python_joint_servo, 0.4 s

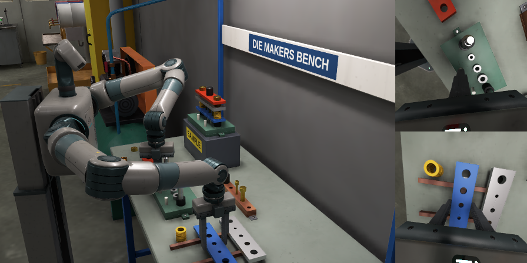R joints 109 67 -121 103 -86 75 109, 549 -474 28, 0 0 -100, 97 24 0, 60. L joints 108 -5 -104 113 -79 69 16, 382 -133 79, 0 0 -100, 99 -13 0, 0. Torso joints 669. Base. Camera 393 -1531 832, 10 93 -36, 99 -11 -2
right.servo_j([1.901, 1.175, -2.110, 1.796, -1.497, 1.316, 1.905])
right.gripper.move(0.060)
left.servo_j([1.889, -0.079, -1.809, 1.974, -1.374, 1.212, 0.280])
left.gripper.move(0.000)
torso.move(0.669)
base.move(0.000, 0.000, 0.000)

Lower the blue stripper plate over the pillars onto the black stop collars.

right.servo_j([1.908, 1.175, -2.107, 1.793, -1.491, 1.324, 1.902])
right.gripper.move(0.050)
left.servo_j([1.859, -0.087, -1.841, 1.969, -1.405, 1.196, 0.286])
torso.move(0.667)
